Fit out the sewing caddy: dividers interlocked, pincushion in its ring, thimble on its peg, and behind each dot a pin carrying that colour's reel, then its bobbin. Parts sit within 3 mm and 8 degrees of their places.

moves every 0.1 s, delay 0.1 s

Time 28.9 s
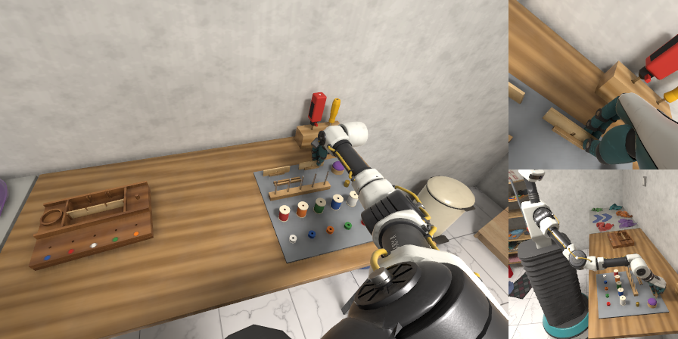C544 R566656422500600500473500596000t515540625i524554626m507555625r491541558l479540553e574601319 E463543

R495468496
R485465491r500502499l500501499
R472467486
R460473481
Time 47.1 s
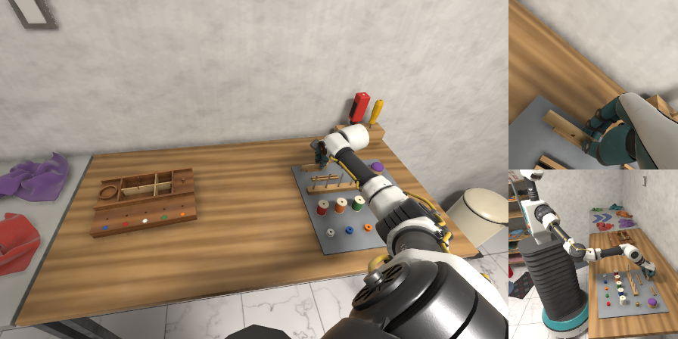C544 R568656418500600500484500599001t515538625i524554626m507554626r490540566l479539559e580601314 E463543

Rt502516494i498494497m499493496l501500497
Rt502514495r500500497l501500497
R499497499m500492497r500500497l501500497
R499491499r500500497
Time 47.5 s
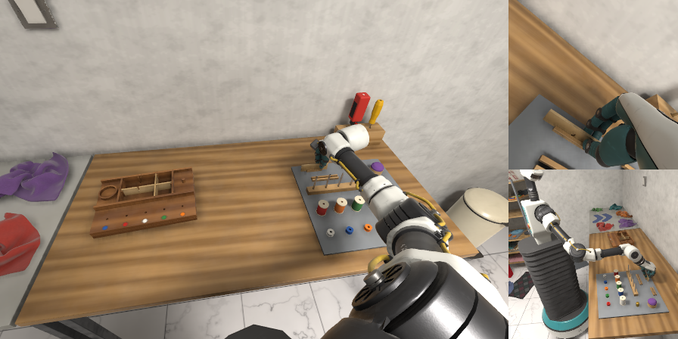C544 R568656418500600500484500599000t515540624i523554625m506554625r490540563l479539556e580601314 E463543

R499483498m499493497r500500497l500500498
R497474496t501514495r500500497l500500498
R493468491
R484466482
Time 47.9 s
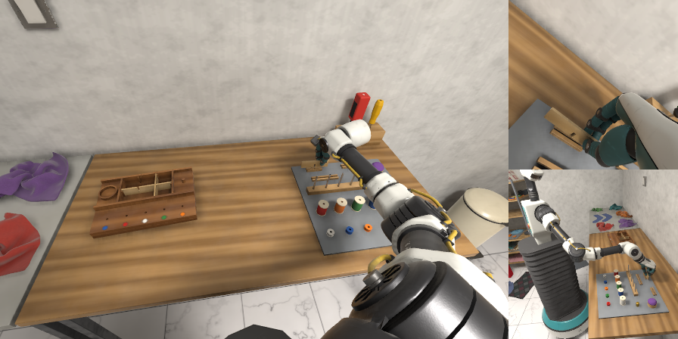C544 R568651418500600500484500599000t515540624i523554625m506554625r491540559l479539554e583599314 E463543

R475468473i499493498r499501498l500501499
R469474468
R469480468
R473490473r500502499l500501499
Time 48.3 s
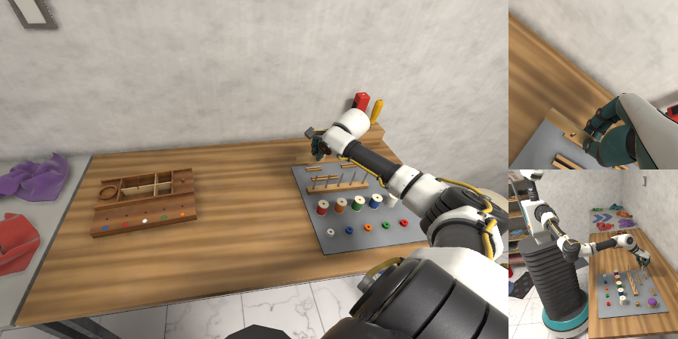C544 R559639409501600500484500599000t515540624i523554625m506554625r490541557l479540552e595586310 E463543

R480497479
R489500488
R496499496
R499499499
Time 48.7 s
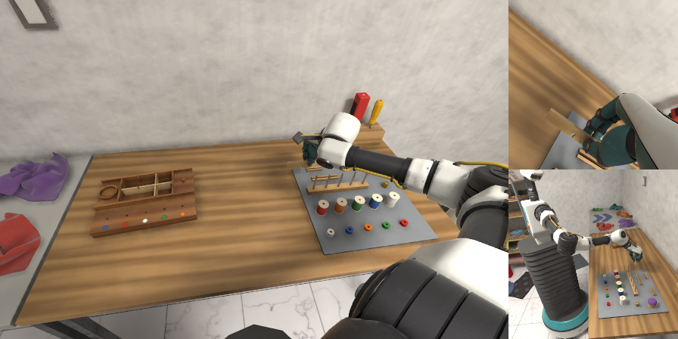C544 R551637401501600500484500599000t515540624i523554625m506554625r490542556l478541551e601574310 E463543

hold
hold
B503503504
B511510517
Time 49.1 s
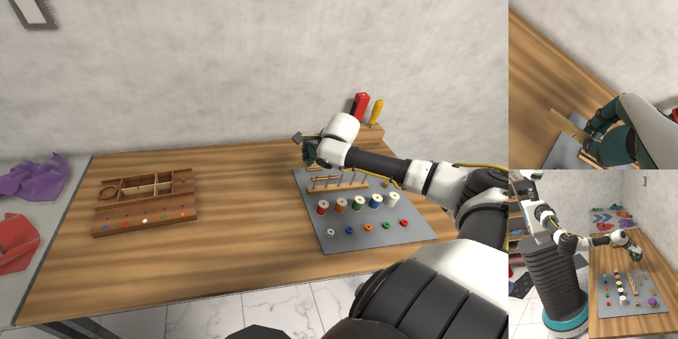C544 R551637401500600500484500599000t515540624i523554625m506554625r490543556l478541551e600575310 E463543

B522521535
B531531550
B537538560
B539540563
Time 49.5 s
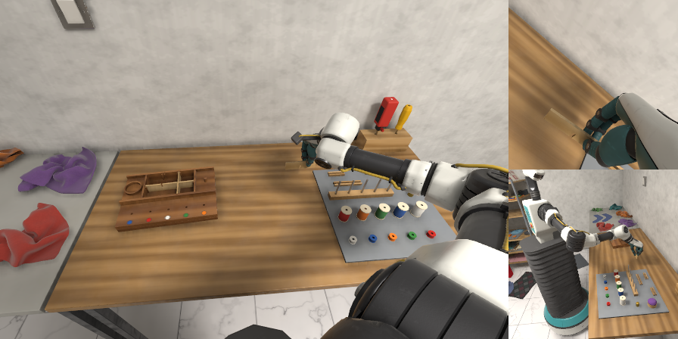C544 R549637401500600500484500599000t515540624i523554625m506554625r490543556l478541551e597576310 E463543

B538539561
B532533553
B522523538
B511512520
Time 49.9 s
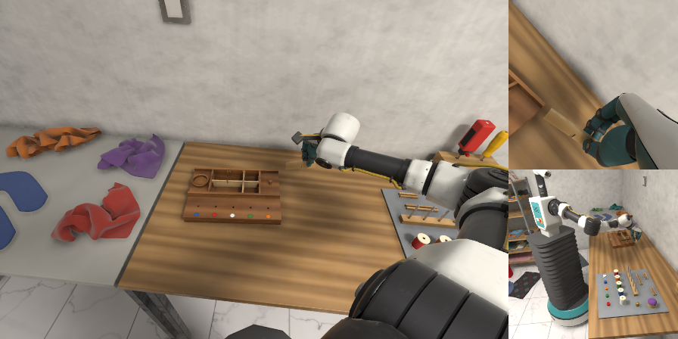C544 R551637400501600499484501599000t515540624i523554625m506554625r490543556l478541551e603575309 E463543

hold
hold
hold
hold
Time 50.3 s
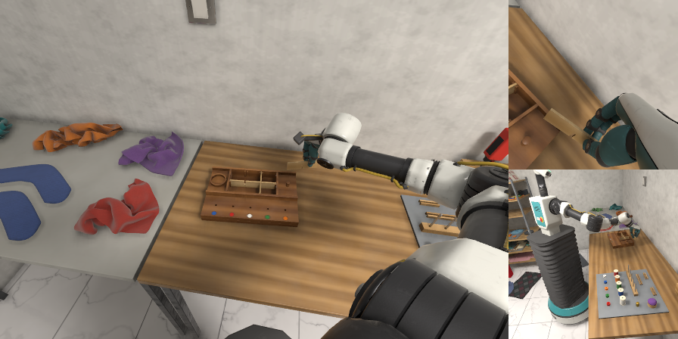C544 R552637401500600500484500599000t515540624i523554625m506554625r490543556l478541551e601574310 E463543

hold
hold
hold
hold
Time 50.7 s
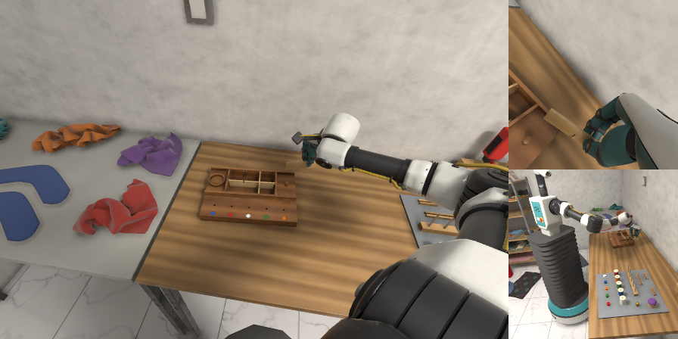C544 R551637401500600500484500599000t515540624i523554625m506554625r490543556l478541551e601575310 E463543

hold
hold
R496498499500498500500
R492497498500495500500
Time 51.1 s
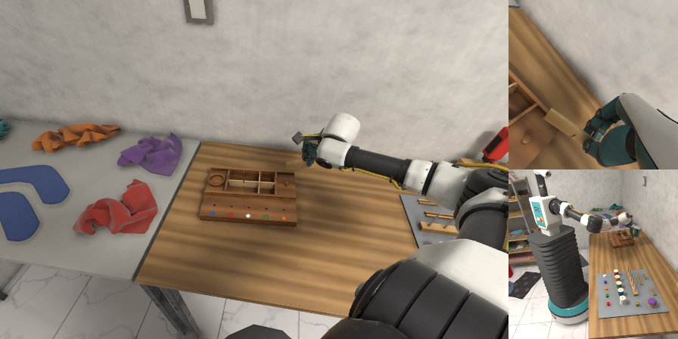C544 R551637401500600500484500599000t515540624i523554625m506554625r490543556l478541551e600575310 E463543

R487498498501491500500
R483499498501488500500
R479500499501485501500t500514495i499493497l500501500
R475501499501483501500
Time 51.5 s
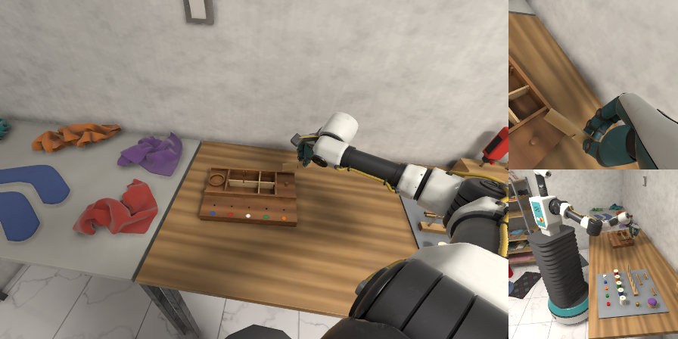C544 R546637400500600500473500596000t515540624i523554625m506554625r490543556l478541551e598582309 E463543

R474502499501482501500
R474502498501482501500
R474501498501482501500
R474501498501482501500
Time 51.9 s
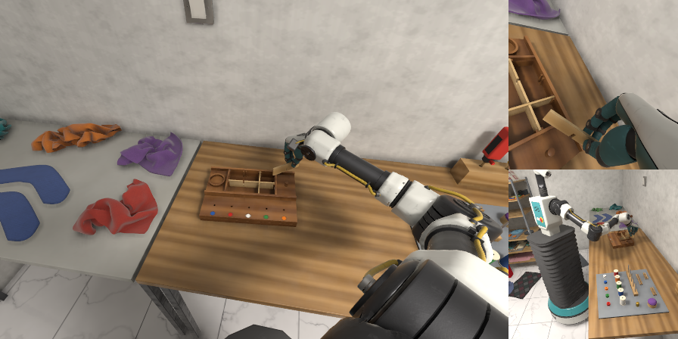C544 R536638400499600501450498587000t515539624i524554625m506554625r490543556l478542551e591594310 E463543

R474502499501482501500
R475502499501482501500
R474502499501482501500
R475501498501482501500
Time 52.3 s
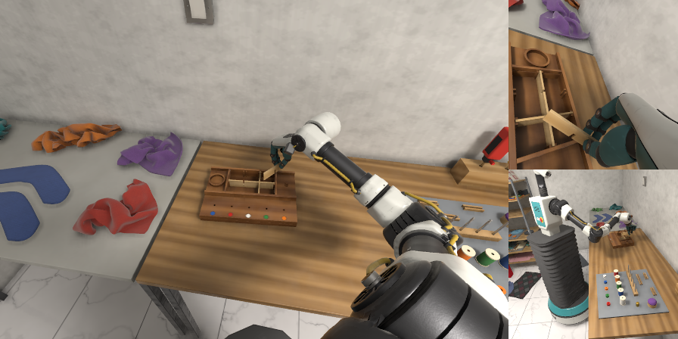C544 R526640400497600502430496571000t515539624i524554625m506554625r490543556l478542551e581602312 E463543

R475502498500482502500
R475502498500482502500
R474502499501482501500
R474502499501482501500
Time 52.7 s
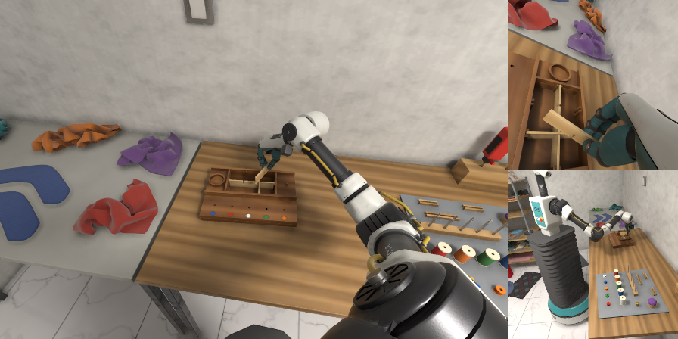C544 R516641400494600501414494551000t515539624i524554625m506554625r490543556l478542551e570607316 E463543

R474502498500482501500
R475502498500483501500
R477502498500484501500
R480502498500485501500
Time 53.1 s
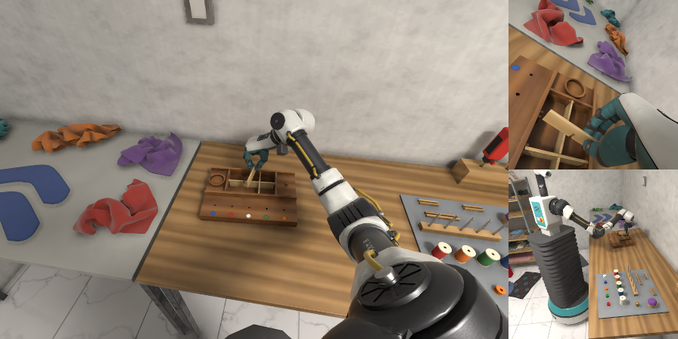C544 R505643399493600500404493527000t515539624i524553625m506554625r490543556l478542551e557608320 E463543

R484501499500489501500
R489501499500493501500
R495500498500496500500
hold
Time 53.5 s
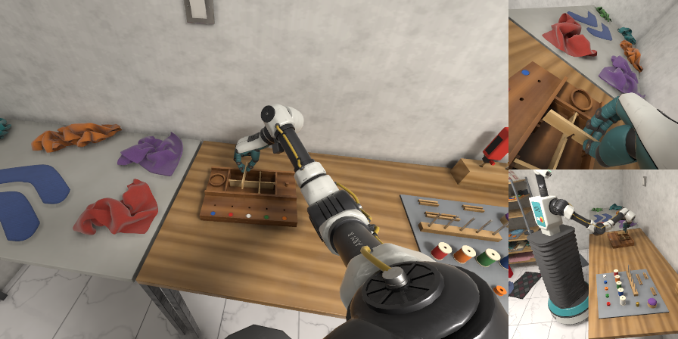C544 R498644399491600498401491511000t515539624i524553625m506554625r490543556l478542551e547607324 E463543

hold
hold
R499499499500499500500
R498500499499498501500
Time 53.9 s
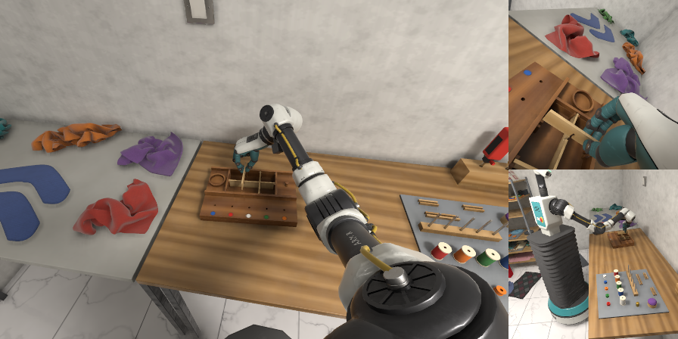C544 R498644399491600498401492510000t515539624i524553625m506554625r490543556l478542551e547607324 E463543

R499501498499498501500
R500501498500499500500
hold
hold
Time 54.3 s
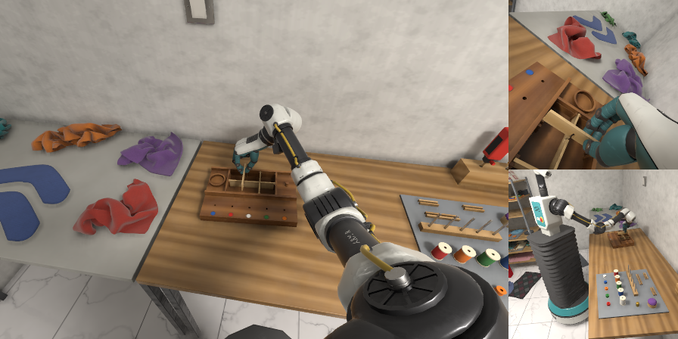C544 R498646399491600497401491507000t515539624i524553625m506554625r490543556l478542551e545606325 E463543

hold
R500500499
R500502499
R500502499
R500500500
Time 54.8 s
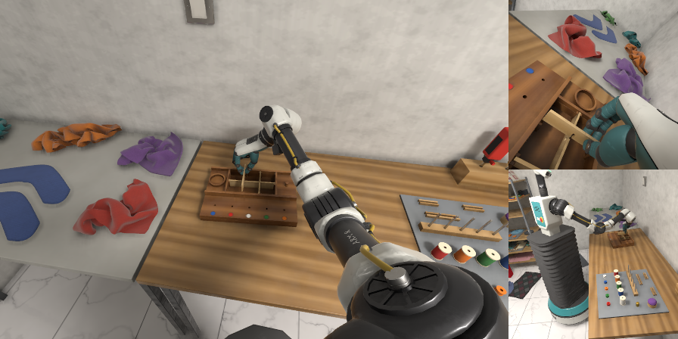C544 R498647399491600497401491507000t515539624i524553625m506554625r490543556l478542551e545606325 E463543

R500500499502500500500
R499501498503500500500
R500502497504500499500
R500502498504500499500
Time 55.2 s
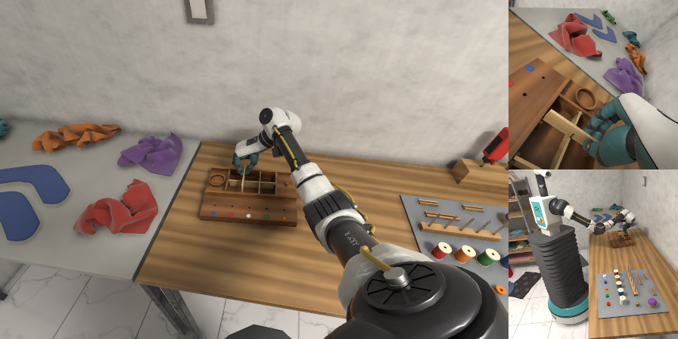C544 R498648399491600500401491507000t515539624i524554625m506554625r490543556l478542551e546607324 E463543

hold
hold
hold
R499500499501500500500
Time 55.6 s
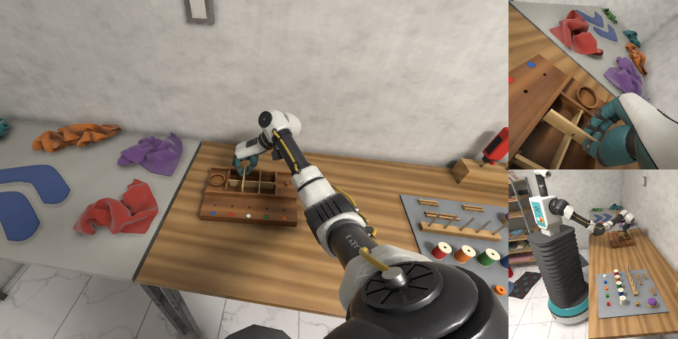C544 R498648399492600502401492507000t515539624i524553625m506554625r490543556l478542551e546608323 E463543

R499502499503500500500
R500503499
R500503499
R500502500
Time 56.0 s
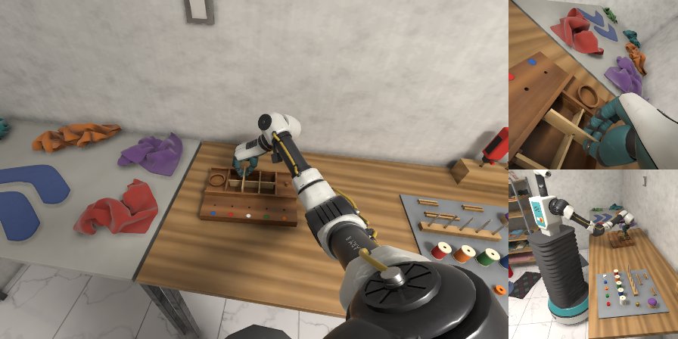C544 R498650400492600505401491507000t515539624i524553625m506554625r490543556l478542551e547609322 E463543

R500502500
R500501500
R500502499
hold
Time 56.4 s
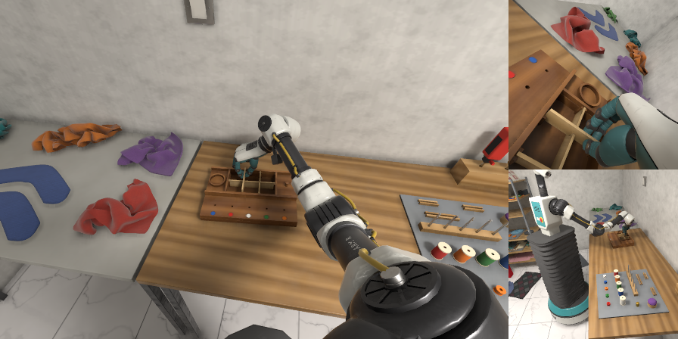C544 R498651400492600505401491507000t515539624i524553625m506554625r490543556l478542551e547609322 E463543

hold
hold
R499501500
R499505500
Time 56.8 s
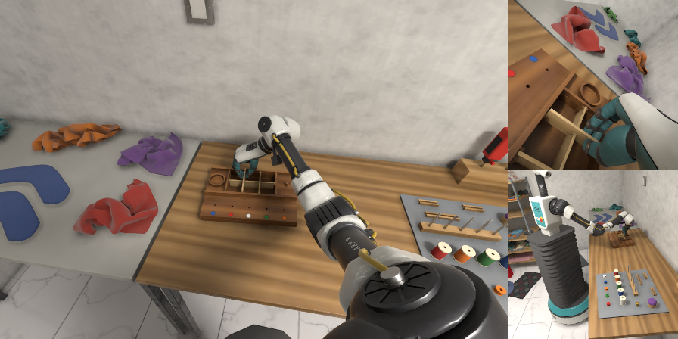C544 R498652399492600505401491507000t515539624i524553625m506554625r490543556l478542551e547610322 E463543

R499506500
R500504500
R500502500
hold
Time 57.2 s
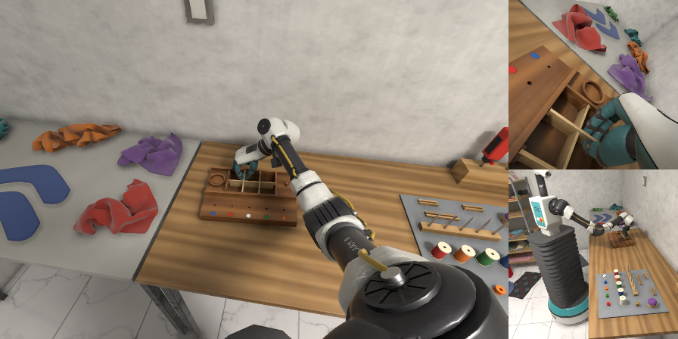C544 R498654400492600505401491507000t515539624i524553625m506554625r490543556l478542551e546610322 E463543

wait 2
Rt500507498i499497499m500497499
R499498500t500499500i500499500m500499500
R499497500t500498500i500502500m500502500
R500496499t500496500i500504500m500504500
R500494499t500493500i501509500m500509500r500499502l500499501
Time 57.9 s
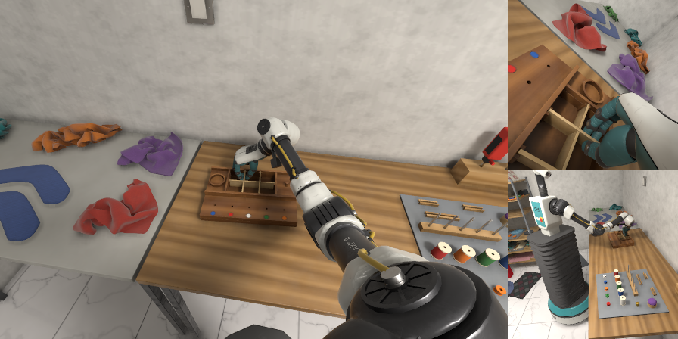C544 R497654400492600505401491507002t515537625i524554625m506554626r490543556l478542551e546610322 E463543

R500491498i500507500m500507500r500499504l500500503
R500484498t500497500l500499503
R500479498r500499506l501498506
R499479498
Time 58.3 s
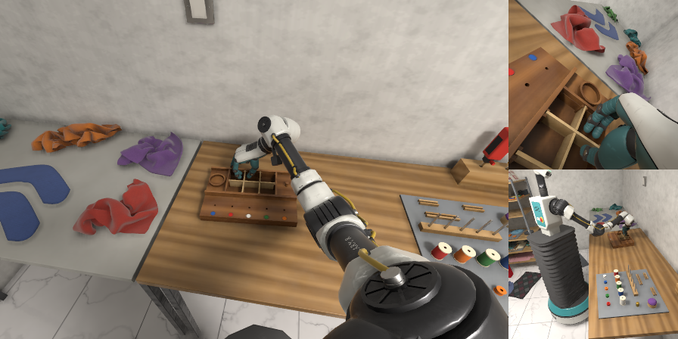C544 R498651400492600505401492507017t515531625i524562625m506562626r490542560l478541554e546609322 E463543

R499482498r500499505l500500503
R500489499r500500502l500500502
Rr500500502
hold
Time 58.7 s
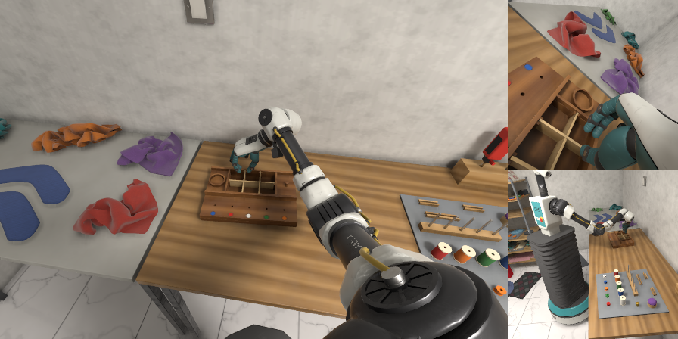C544 R498645400492600505401492507017t515531625i524562625m506563626r490540565l478540559e548608323 E463543

hold
hold
B499499498
B497494490
B493488479
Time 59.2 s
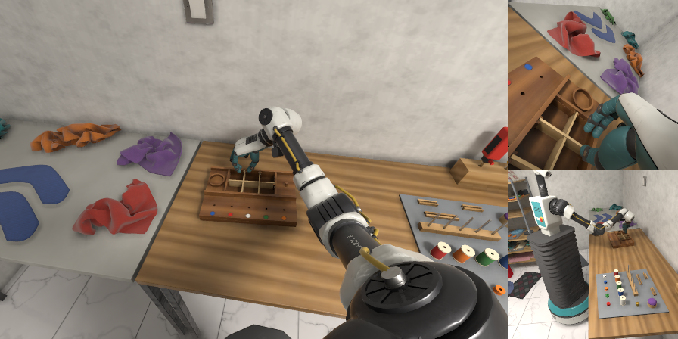C544 R498645400492600505401492507017t515531625i524562625m506563626r490540566l478539559e548608323 E463543

B488481468
B484476458
B481471450
B478467443
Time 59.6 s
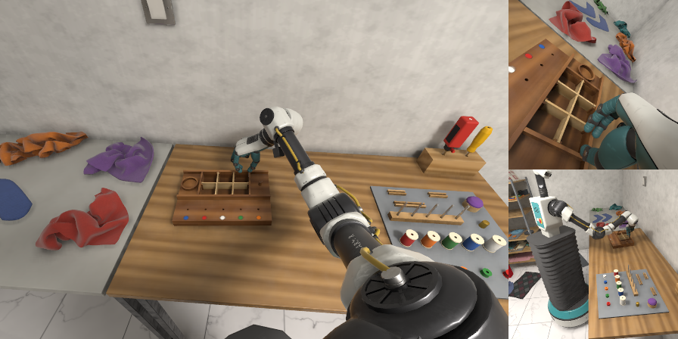C544 R499645400492600505401492507017t515531625i524562625m506563626r490540566l478539559e545608323 E463543

B476465439
B476464437
B476464436
B476466438
